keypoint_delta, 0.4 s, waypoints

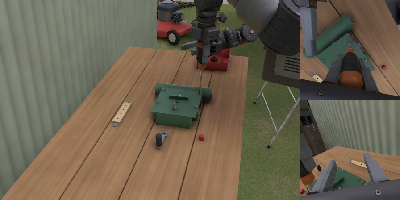R 142 529 1322, -84 0 -54, -54 0 84, 54. L 180 522 1224, -4 100 -2, 43 0 -90, 29. Base. Camera 721, -1 49 87, 100 1 0

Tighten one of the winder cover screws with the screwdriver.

R499500500501501500501502500 L499498498476500529527501481 B500500500
